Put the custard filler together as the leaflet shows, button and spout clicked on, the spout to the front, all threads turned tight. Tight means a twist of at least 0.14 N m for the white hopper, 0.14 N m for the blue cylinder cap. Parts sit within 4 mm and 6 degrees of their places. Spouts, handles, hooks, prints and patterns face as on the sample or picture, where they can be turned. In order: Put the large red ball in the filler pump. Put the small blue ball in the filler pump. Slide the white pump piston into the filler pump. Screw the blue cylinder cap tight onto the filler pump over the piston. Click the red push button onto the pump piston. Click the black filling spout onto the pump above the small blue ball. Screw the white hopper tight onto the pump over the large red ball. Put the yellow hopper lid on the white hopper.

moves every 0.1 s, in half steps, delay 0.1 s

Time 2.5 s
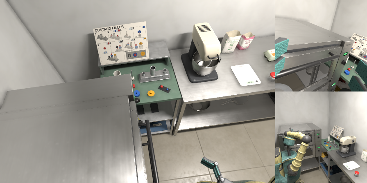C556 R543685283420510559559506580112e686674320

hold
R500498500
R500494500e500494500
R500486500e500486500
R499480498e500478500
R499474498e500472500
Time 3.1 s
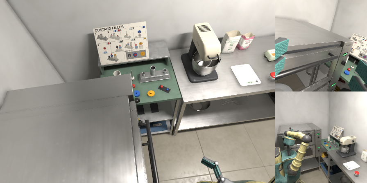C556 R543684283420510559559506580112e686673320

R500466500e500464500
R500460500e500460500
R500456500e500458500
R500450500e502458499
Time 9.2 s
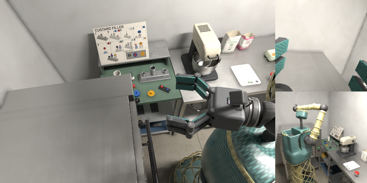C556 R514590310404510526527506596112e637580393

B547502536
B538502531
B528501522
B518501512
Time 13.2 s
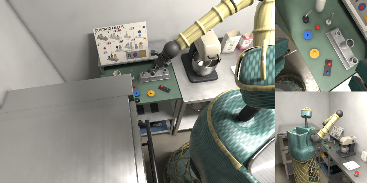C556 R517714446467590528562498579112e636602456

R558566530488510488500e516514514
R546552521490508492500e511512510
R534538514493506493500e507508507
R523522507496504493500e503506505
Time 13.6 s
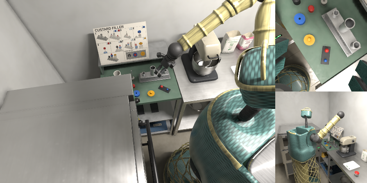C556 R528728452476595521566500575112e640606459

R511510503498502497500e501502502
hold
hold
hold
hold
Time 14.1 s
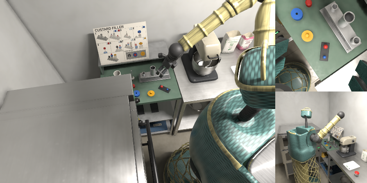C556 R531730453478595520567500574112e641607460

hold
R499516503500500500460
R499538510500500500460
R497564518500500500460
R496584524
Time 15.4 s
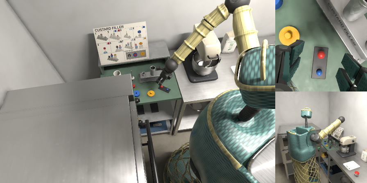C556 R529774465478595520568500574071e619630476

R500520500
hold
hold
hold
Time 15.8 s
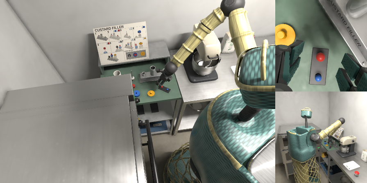C556 R529780465478595520567500574071e617635479

R495514508500500500474
R491532515
R489548516
R490556514
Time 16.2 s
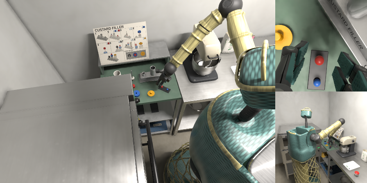C556 R528785468478595520567500574046e615637480

R495550508
R499538503
R502520499
hold
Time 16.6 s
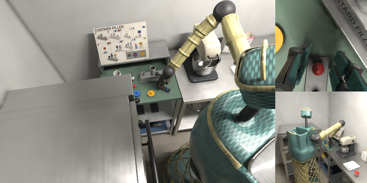C556 R527795469478595520568500574045e612646483

hold
hold
hold
R500500500500500500473
hold
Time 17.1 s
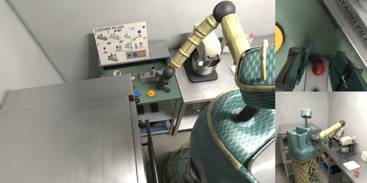C556 R527795469478595520567500574045e612647484

hold
hold
hold
hold
R500492500
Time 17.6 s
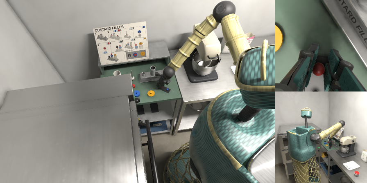C556 R527795469478595520567500574021e612647484

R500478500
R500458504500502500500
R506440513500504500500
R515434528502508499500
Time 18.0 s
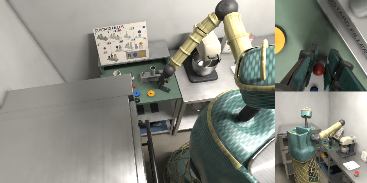C556 R527789470478595520568500573021e613643482

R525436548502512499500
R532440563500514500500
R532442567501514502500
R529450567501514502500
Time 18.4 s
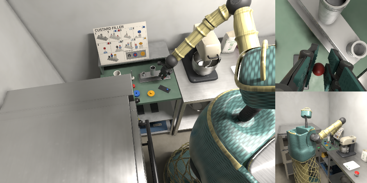C556 R533775481479595523574500567021e624633479

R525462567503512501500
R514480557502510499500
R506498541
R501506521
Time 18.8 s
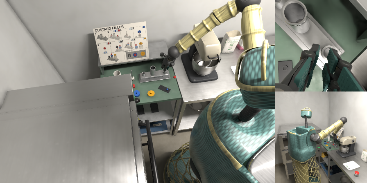C556 R537768494481595525580500561018e634629477

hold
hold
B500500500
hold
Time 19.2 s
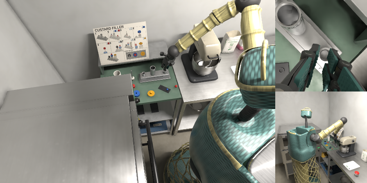C556 R537769496481595525580500560018e634630478

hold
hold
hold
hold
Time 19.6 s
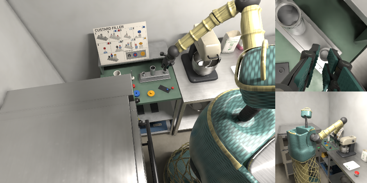C556 R537769496481595525580500560018e634630478

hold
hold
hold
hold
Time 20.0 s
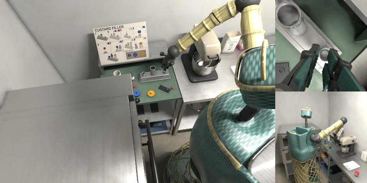C556 R537769496481595525580500560018e634630478

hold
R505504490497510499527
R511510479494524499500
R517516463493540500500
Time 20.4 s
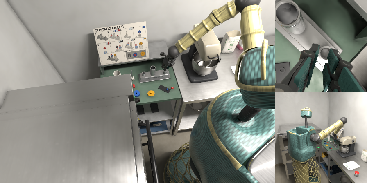C556 R538770494483595525583501556025e634630478

R523520450492554498500
R530526439493568497500
R535530431495576496500
R534532430498580497500
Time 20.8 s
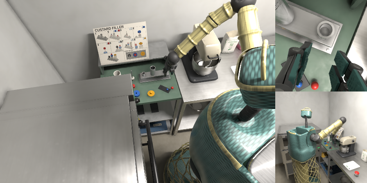C556 R544775483495597525599501515045e628629477

R535532431499580498500
R532532438501570497500
R525532449503558498500
R517532466503538498500
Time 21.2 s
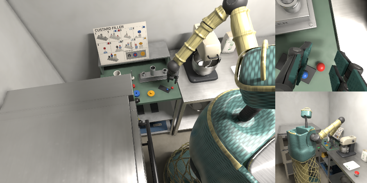C556 R551782469510597524592500461045e618631477

R508528483502520499500
R503516493
R501506497499502498500
hold
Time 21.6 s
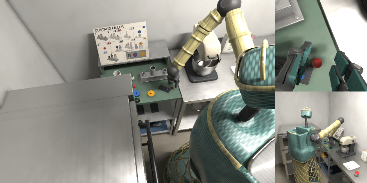C556 R553787466514596524586500448045e612634477

R500498500500500500500
R500498500
R500500500
R500510500
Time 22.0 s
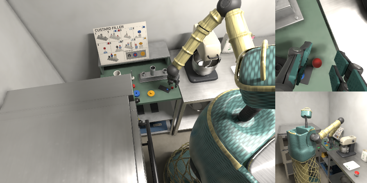C556 R553786466514596524586500448045e612634477

R498522501
R498534501
R498538501
R500534500
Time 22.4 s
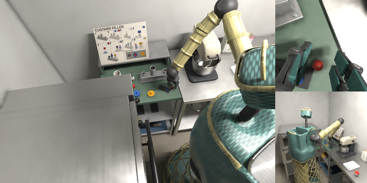C556 R553792466514596523586500448045e610637479

R500524500
R500512500
R500504500
hold
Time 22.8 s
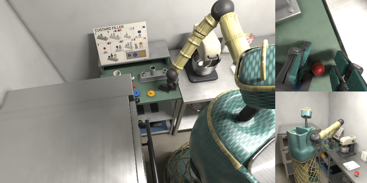C556 R553796466514596523586500448045e607642480

hold
R500496500
R500494500
hold
hold
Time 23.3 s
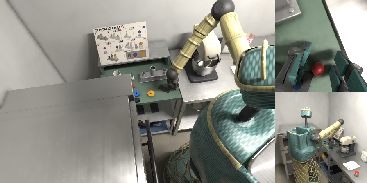C556 R553796466514596523586500448045e607641480

hold
R499500498500500500473
hold
hold
R500498500
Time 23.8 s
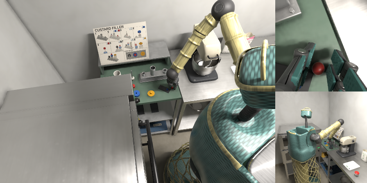C556 R553796466514596523586500448023e607641480

hold
hold
R500490500
R500474500
R496456505500494500500
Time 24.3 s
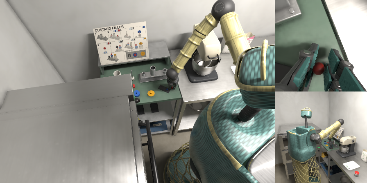C556 R553795466514596524586500448021e608641480

R490440518500480500500
R482434539498462501500
R472438562498442501500
R466444575501428502500
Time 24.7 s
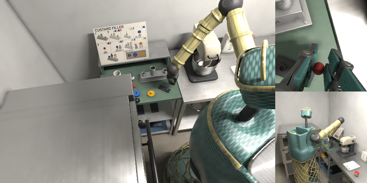C556 R551783471510596525593500462021e615632477

R464448579503424501500
R466454575506432501500
R469468568507444500500
R475484555507460500500
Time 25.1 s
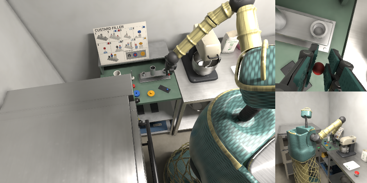C556 R543772487495596528599501514021e627628476

R483502541504480500500
R490508525503492501500
R495504510
hold
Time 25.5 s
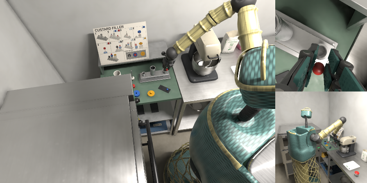C556 R539771497490595529594500533021e629629477

hold
hold
hold
R495506508500498500500
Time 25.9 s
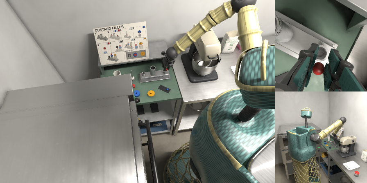C556 R539771497490595529594500533021e629629477

R493512519500496500500
R491522527499494498500
R490526530500494500500
R493524519
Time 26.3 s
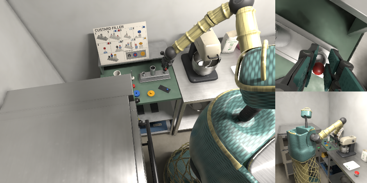C556 R538775501489595529593500536021e627632479

R497518507
R499508498500500500500
hold
hold
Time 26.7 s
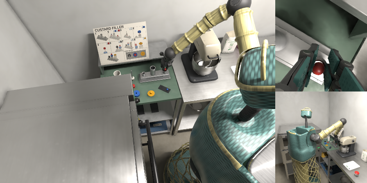C556 R537778503489595529593500537021e626635480

hold
R500500500500500500524
hold
R499500498
hold
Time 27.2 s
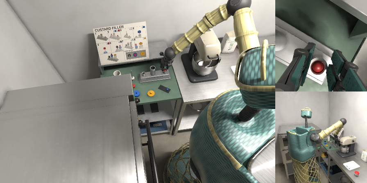C556 R537778503489595529593500537045e626635480

hold
hold
hold
hold
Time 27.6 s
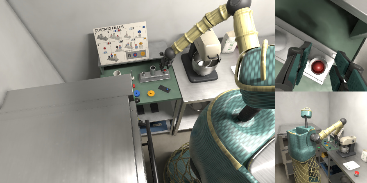C556 R537778503489595529593500537045e626635480

hold
hold
R500482500
R500466493500498500500
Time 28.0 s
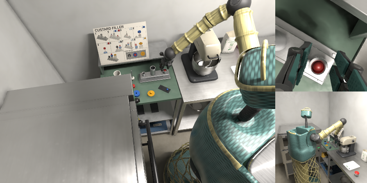C556 R537778503489595528593500537045e626635480

R501466467500490500500
R501482436499482498500
R500504413499476498500
R500522401499470498500
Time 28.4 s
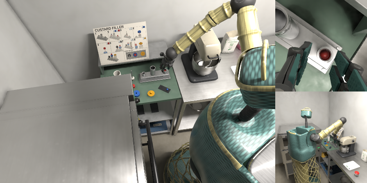C556 R537772494486595527589500546045e628631478

R501530396497470499500
R502532397497470499500
R502532405499472498500
R499532418500476500500
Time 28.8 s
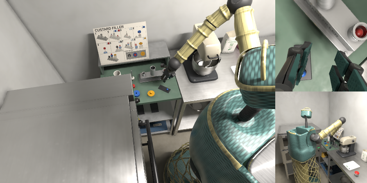C556 R538779472481596523577500564045e624631478

R499534444498484501500
R501530471498492501500
R501518490
hold
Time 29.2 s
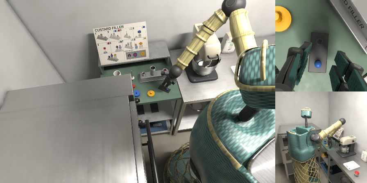C556 R538785461479596521569500572045e620636480

hold
hold
R500510500
R501522502
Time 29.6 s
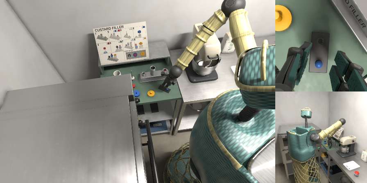C556 R538786461479596520570500572045e620637481

R501532502
R503536501
R500532500500498500500
R500524500
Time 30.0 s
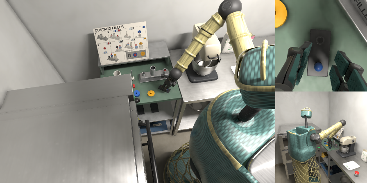C556 R538793462479596520569500572045e618643483

R500512500
hold
hold
hold
hold
